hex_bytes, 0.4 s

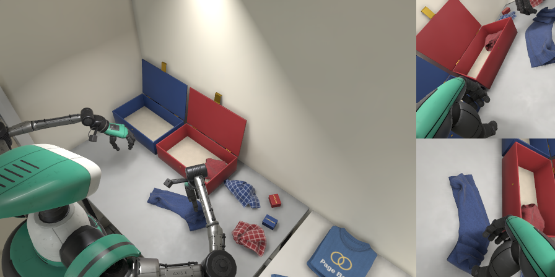R -70 1105 692, 12 92 -38, -27 39 88, 56, tips 15 11 124, 21 82 126, 4 82 125, -13 83 122, -28 85 109. L -388 1071 963, 0 100 1, -98 1 -20, 36, tips 15 -21 124, 21 -72 125, 4 -72 125, -12 -72 121, -27 -75 109. Base. Camera 1205, -1 73 69, 100 1 0

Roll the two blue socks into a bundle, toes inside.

7F371B8785958077FC6A68008008008008008008008008008008008008008008008008008008008008009F7800800800800800800800800800800800800800800800800800800
